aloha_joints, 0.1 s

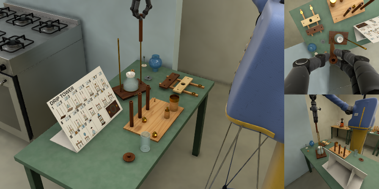R joints 132 38 -133 96 -71 28 78, 815 -345 497, 4 0 -100, 45 89 2, 7, tips 0 -15 175, 15 15 177, -15 15 177. Torso joints 746. Base. Camera 12 1191 1136, 38 -73 -57, -89 -46 0
[2.301, 0.671, -2.315, 1.678, -1.247, 0.484, 1.356, 0.05, 0.000, -0.015, 0.175, 0.015, 0.015, 0.177, -0.015, 0.015, 0.177, 0.746, 0.000, 0.000, 0.000]

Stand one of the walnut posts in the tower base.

[2.245, 0.724, -2.274, 1.795, -1.205, 0.260, 1.448, 0.00, 0.000, -0.001, 0.169, 0.015, 0.004, 0.173, -0.015, 0.003, 0.172, 0.747, 0.000, 0.000, 0.000]
